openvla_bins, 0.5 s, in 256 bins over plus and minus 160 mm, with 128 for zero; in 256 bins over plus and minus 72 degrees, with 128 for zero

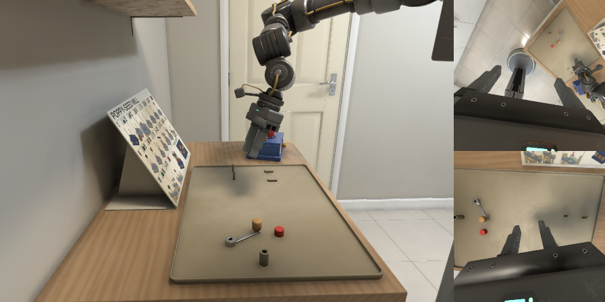R 63 -2 804, -35 91 20, -32 -32 89, 37. L 239 -291 345, 1 94 34, -51 -29 81, 110. Base. Camera 1275, -1 -94 -34

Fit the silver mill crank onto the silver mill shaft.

111 186 55 127 118 126 86 128 128 128 128 128 128 255 128 128 128
